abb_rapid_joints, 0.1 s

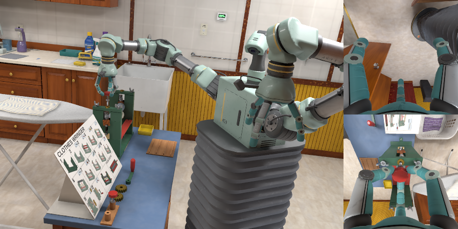R joints 129 60 -127 73 -110 115 -153, 490 -512 354, -1 0 -100, 53 -85 -1, 32, tips 0 -25 146, 20 11 146, -21 12 146. L joints 14 130 13 108 -87 125 -112, 271 408 528, 0 0 -100, 0 -100 0, 142, tips 0 82 147, 71 -41 147, -71 -41 147. Torso joints 427. Base. Camera 809 1019 840, -38 -86 -35, -93 37 9
T_ROB_R: MoveAbsJ [128.8,59.6,-126.9,72.8,-110.1,115.3,-153.1], vmax, fine, tool0;
T_ROB_R: g_MoveTo 32.2;
T_ROB_R: Set_thumb [0.0,-24.8,146.0];
T_ROB_R: Set_index [20.5,11.4,146.0];
T_ROB_R: Set_middle [-21.0,11.9,146.0];
T_ROB_L: MoveAbsJ [14.0,130.2,12.6,108.1,-87.0,125.3,-111.9], vmax, fine, tool0;
T_ROB_L: g_MoveTo 142.1;
T_ROB_L: Set_thumb [0.0,82.0,146.6];
T_ROB_L: Set_index [71.1,-41.0,146.5];
T_ROB_L: Set_middle [-71.1,-41.0,146.5];
Set_torso [427.0];
Set_base [0.0,0.0,0.0];

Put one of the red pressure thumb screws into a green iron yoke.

T_ROB_R: MoveAbsJ [128.0,59.9,-126.7,73.3,-110.0,114.5,-152.4], vmax, fine, tool0;
T_ROB_R: g_MoveTo 16.8;
T_ROB_R: Set_thumb [0.0,-16.6,142.9];
T_ROB_R: Set_index [11.1,5.3,141.9];
T_ROB_R: Set_middle [-10.8,5.7,141.8];
T_ROB_L: MoveAbsJ [14.1,130.2,12.6,108.1,-87.0,125.3,-111.9], vmax, fine, tool0;
